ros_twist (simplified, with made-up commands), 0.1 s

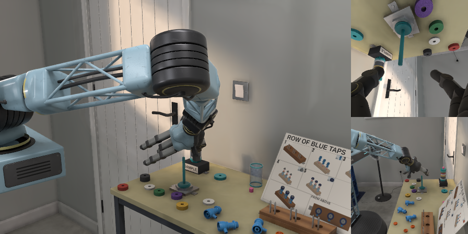R 670 52 882, 22 69 -69, -95 32 1, 101, tips 0 -68 176, 30 125 157, 0 57 178, -30 124 157. Camera -224 -1079 1387, 60 76 -25, 78 -62 -2

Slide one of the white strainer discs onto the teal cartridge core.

twist: {linear: {x: -0.050, y: 0.068, z: -0.005}, angular: {x: -0.40, y: 0.09, z: 0.27}}
gripper: {position: 0.084}
thumb: {thumb_x: 0.000, thumb_y: 0.035, thumb_z: 0.006}
index: {index_x: 0.000, index_y: 0.000, index_z: 0.000}
middle: {middle_x: 0.000, middle_y: -0.032, middle_z: -0.013}
ring: {ring_x: 0.000, ring_y: 0.000, ring_z: 0.000}
